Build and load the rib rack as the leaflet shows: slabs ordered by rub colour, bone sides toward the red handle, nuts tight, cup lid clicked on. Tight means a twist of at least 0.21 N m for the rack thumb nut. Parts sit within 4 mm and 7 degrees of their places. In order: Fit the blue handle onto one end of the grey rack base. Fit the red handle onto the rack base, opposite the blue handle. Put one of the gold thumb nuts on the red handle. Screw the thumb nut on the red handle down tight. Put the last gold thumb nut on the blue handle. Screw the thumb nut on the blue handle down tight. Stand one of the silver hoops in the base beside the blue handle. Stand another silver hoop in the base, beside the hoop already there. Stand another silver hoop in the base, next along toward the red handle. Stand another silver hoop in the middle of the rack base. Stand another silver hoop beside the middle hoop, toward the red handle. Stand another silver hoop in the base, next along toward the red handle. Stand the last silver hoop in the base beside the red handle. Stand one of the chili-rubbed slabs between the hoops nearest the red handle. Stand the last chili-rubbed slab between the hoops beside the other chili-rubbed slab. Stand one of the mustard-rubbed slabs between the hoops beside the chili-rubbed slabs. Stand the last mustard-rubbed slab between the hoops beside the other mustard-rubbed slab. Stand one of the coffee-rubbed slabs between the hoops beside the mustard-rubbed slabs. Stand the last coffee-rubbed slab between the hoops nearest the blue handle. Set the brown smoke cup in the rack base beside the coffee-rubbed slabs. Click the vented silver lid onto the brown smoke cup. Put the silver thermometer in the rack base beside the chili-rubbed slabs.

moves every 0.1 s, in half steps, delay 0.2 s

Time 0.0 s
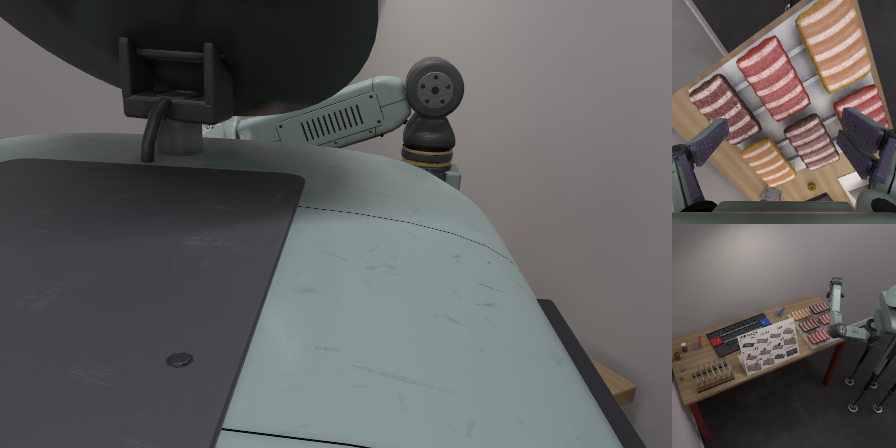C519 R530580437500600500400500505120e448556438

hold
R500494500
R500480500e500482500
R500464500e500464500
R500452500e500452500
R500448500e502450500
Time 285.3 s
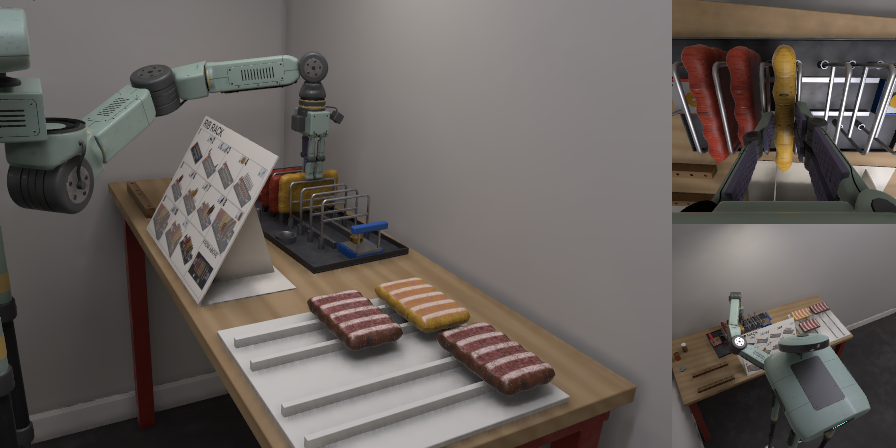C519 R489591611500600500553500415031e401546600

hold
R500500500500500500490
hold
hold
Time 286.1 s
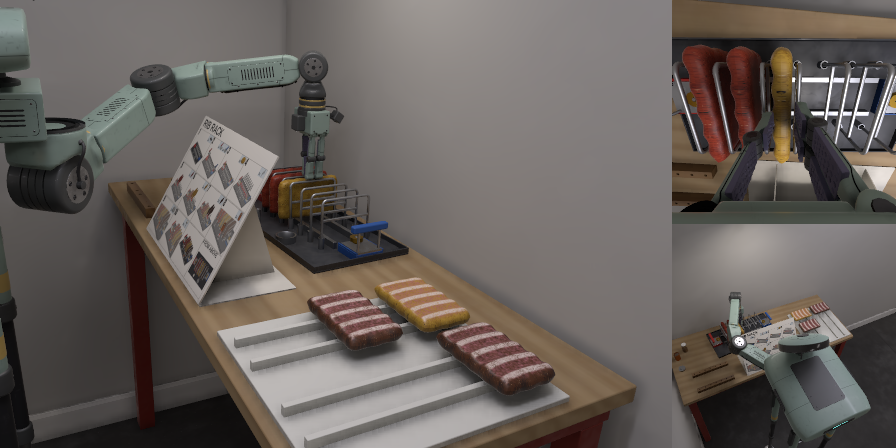C519 R489591611500600500553500415025e401546599

hold
R500466500
R500432500
R498418500
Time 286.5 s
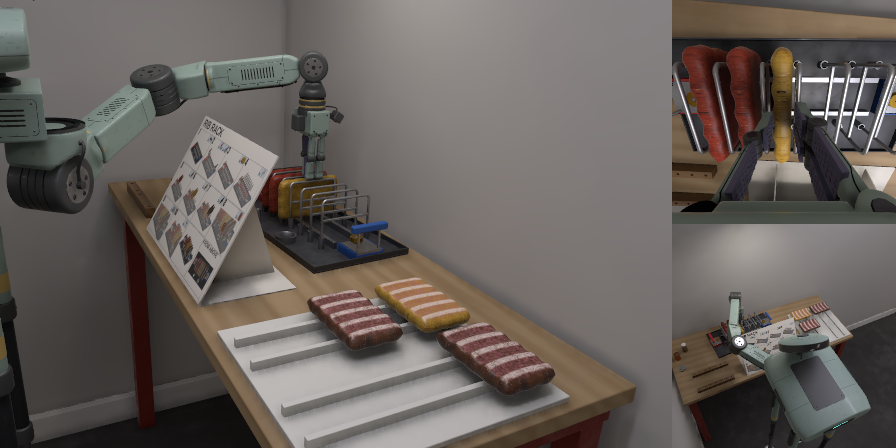C519 R489590611500600500553500415025e401545599

R500430500
R500458500
hold
R500500500
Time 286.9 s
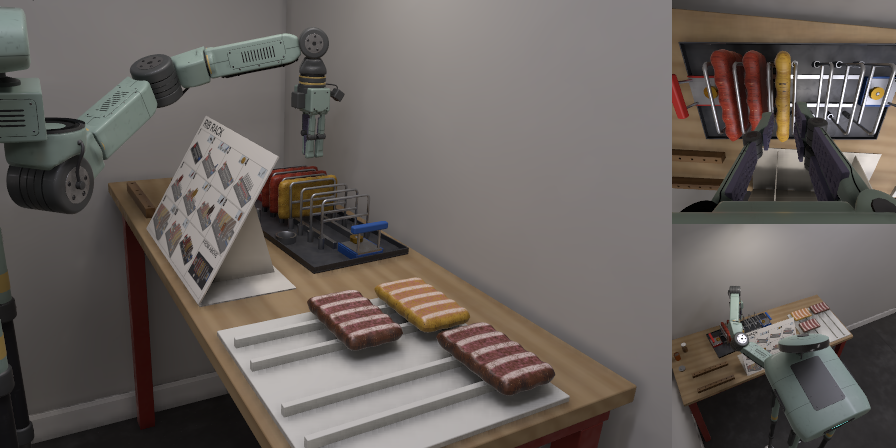C519 R489575611500600500553500415025e404539595

hold
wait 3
R500502500
hold
hold
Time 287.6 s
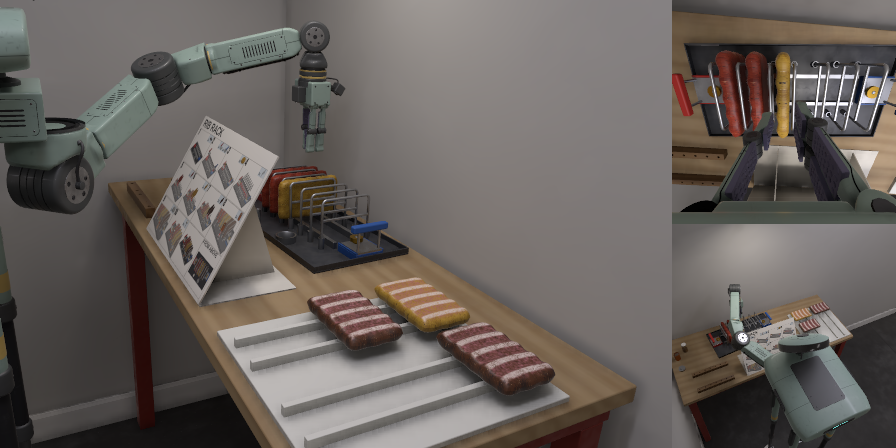C519 R489574611500600500553500415025e404539595

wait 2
B499497500
B497493500
B496488500
B495485500
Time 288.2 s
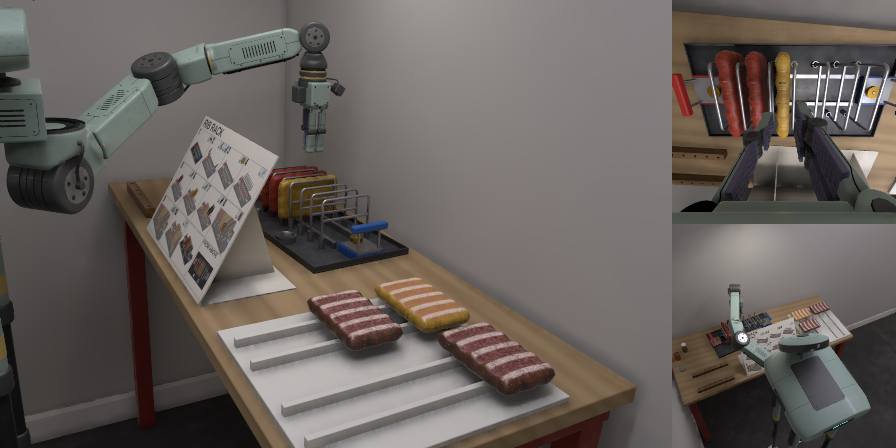C519 R489575611500600500553500415025e404539594

B494481500
B492477500
B491473500
B490471500
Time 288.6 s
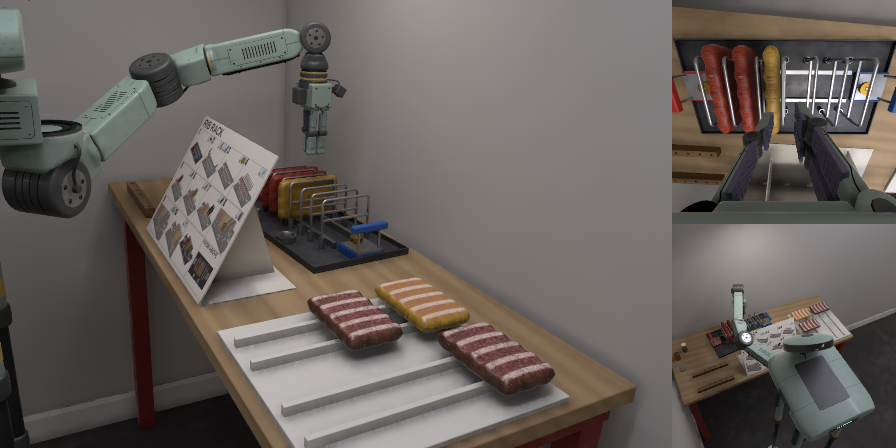C519 R490575604500600500553500415025e405539586

B490468501
B489466501
B488463500
B487460500
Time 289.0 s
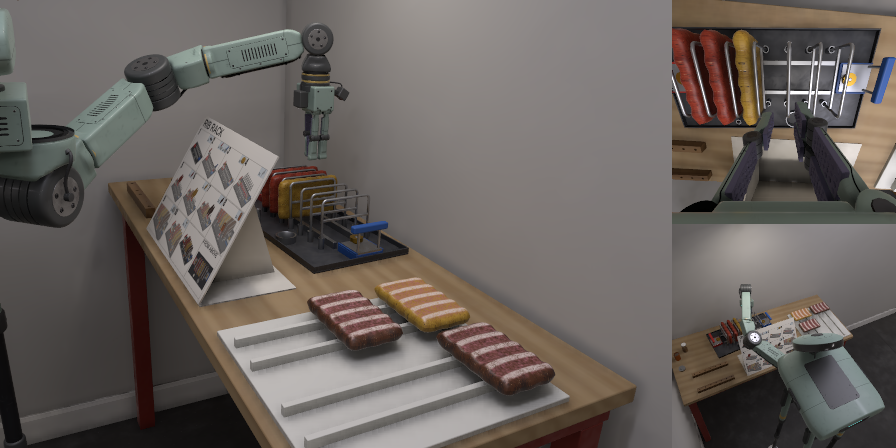C519 R491574590500600500553500415025e406539572

B486459500
B485457500
B485456500
B486456501
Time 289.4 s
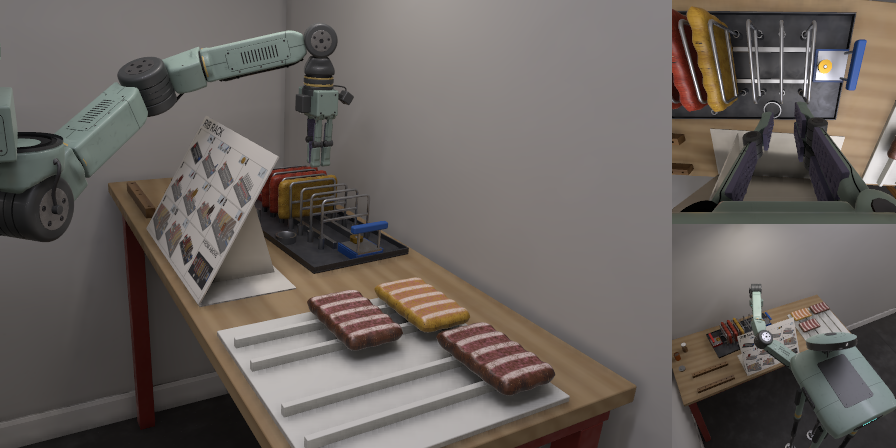C519 R494575572500600500553500415025e409539554

B485455501
B485455500
B485453500
B485455500
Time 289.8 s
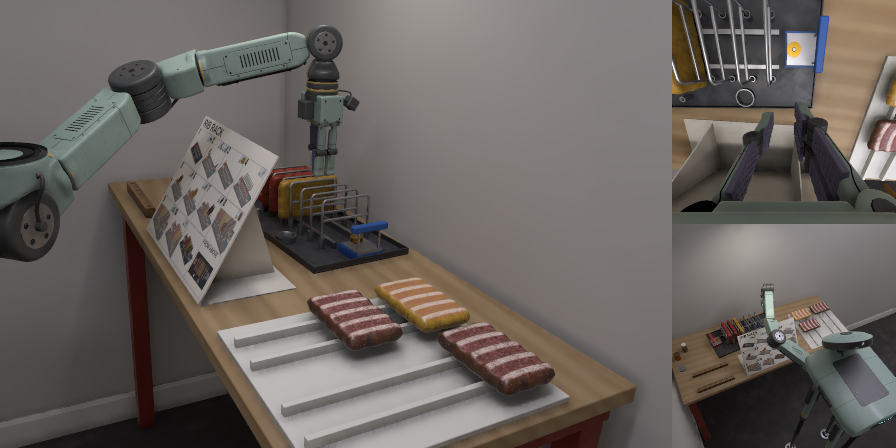C519 R496575553500600500553500415025e411539534

B485456500
B485457500
B486458501
B487460501
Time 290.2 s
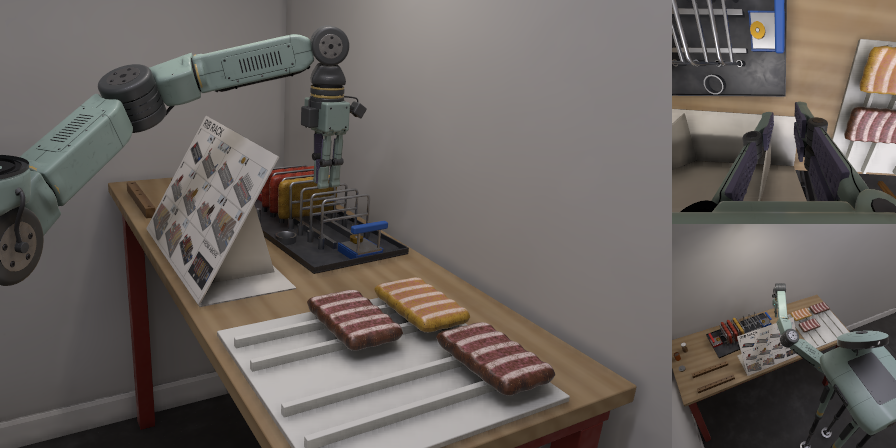C519 R498575533500600500553500415025e413539514

B488462500
B488464500
B489466500
B490470500
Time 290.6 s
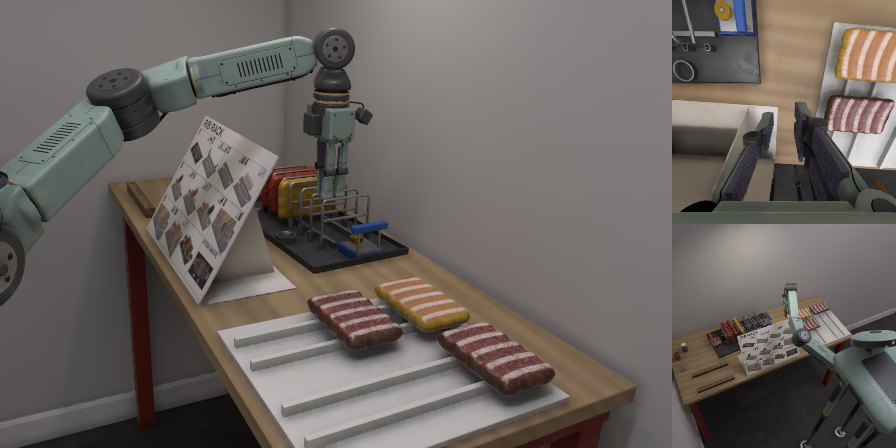C519 R501575514500600500553500415025e415539497

B491473500
B492476500
B493480500
B494483500
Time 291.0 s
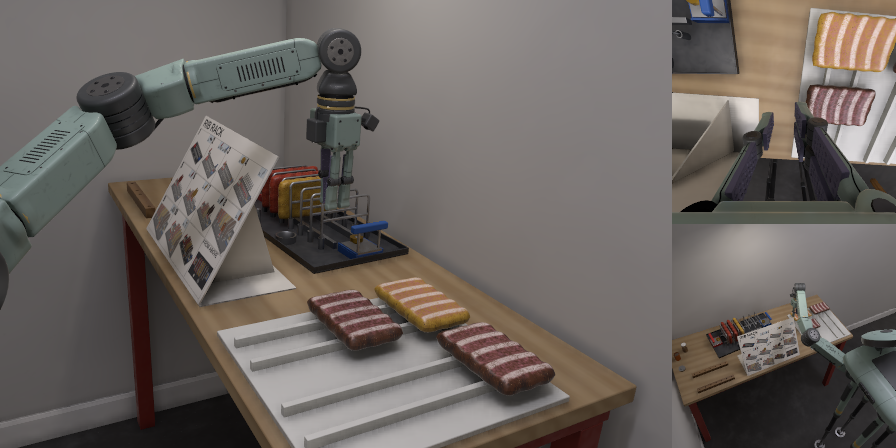C519 R502575502500600500553500415025e417539485

B496487500
B497491500
B498495500
hold
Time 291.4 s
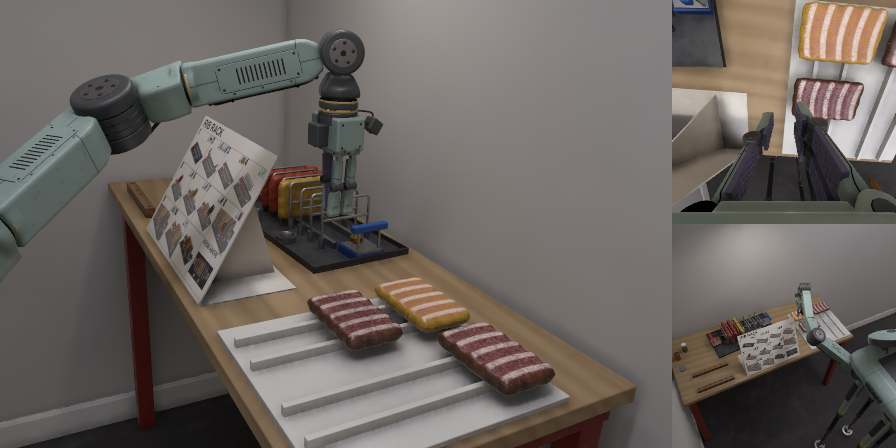C519 R503574495500600500553500415025e418539479

hold
hold
R518518492509530504509
R535536484517560506518
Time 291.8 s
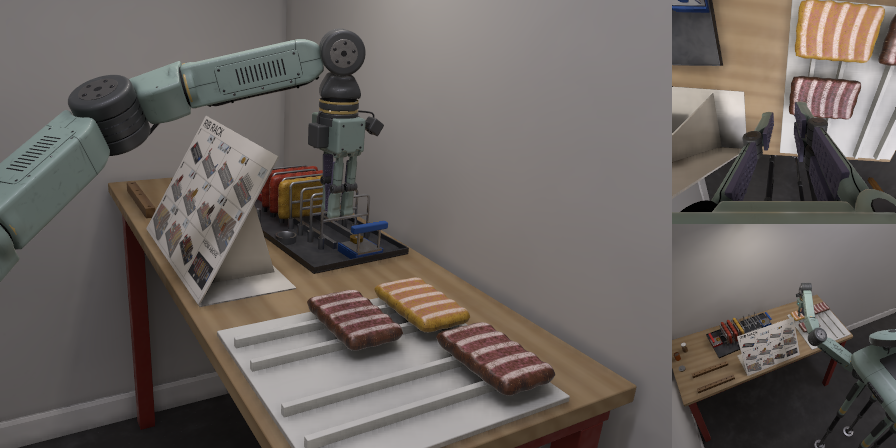C519 R503575495500600500553500415025e418539478

R547546479523574508500
R546546483526576504523
R544542482525576500500
R544542480523576498516
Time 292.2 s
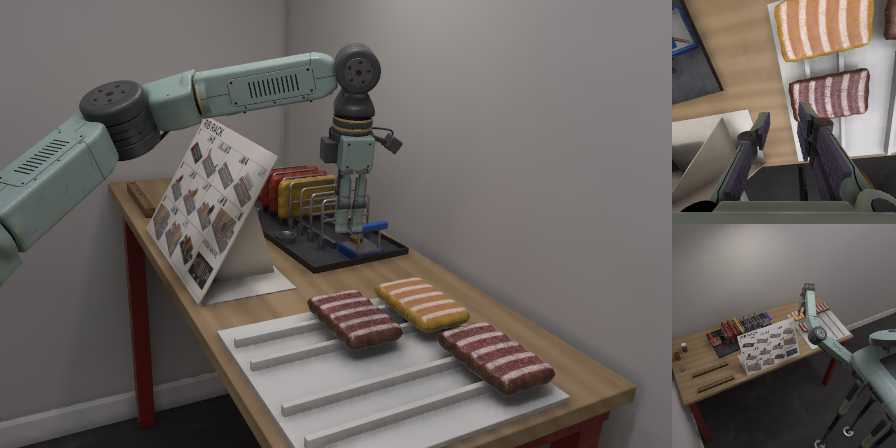C519 R510582492498599513514513402042e424541477

R546544481524574494500
R546544481523574491515
R547544479520576486500
R547542479517576484514
